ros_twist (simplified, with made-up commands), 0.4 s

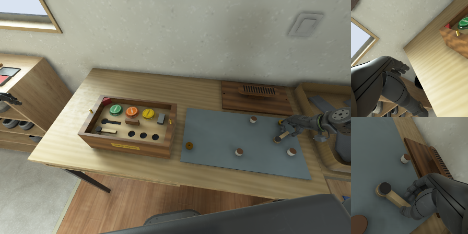R 388 -538 907, -6 -2 -100, 93 37 -7, 18, tips 13 24 105, 20 55 105, 5 55 105, -8 34 56, -18 33 50. L 500 479 1091, 0 0 -100, -97 26 0, 81, tips 13 10 103, 18 -89 104, 3 -90 105, -11 -90 102, -24 -88 86. Base. Head -9 54. Camera 124 -11 1494, 58 -9 -81, -15 -99 0

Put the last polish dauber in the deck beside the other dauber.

right_twist: {linear: {x: -0.001, y: 0.000, z: -0.005}, angular: {x: -0.02, y: 0.01, z: 0.02}}
right_gripper: {position: 0.013}
right_thumb: {thumb_x: 0.000, thumb_y: 0.012, thumb_z: -0.003}
right_index: {index_x: 0.000, index_y: -0.001, index_z: 0.000}
right_middle: {middle_x: 0.000, middle_y: -0.004, middle_z: 0.000}
right_ring: {ring_x: 0.000, ring_y: 0.000, ring_z: -0.003}
right_little: {little_x: 0.000, little_y: 0.000, little_z: -0.003}
left_twist: {linear: {x: 0.000, y: 0.000, z: 0.000}, angular: {x: 0.00, y: 0.00, z: 0.00}}
left_gripper: {position: 0.081}
left_thumb: {thumb_x: 0.000, thumb_y: 0.000, thumb_z: 0.000}
left_index: {index_x: 0.000, index_y: 0.000, index_z: 0.000}
left_middle: {middle_x: 0.000, middle_y: 0.000, middle_z: 0.000}
left_ring: {ring_x: 0.000, ring_y: 0.000, ring_z: 0.000}
left_little: {little_x: 0.000, little_y: 0.000, little_z: 0.000}
cmd_vel: {linear: {x: 0.000, y: 0.000}, angular: {z: 0.000}}
head: {pan: 0.00, tilt: 0.00}
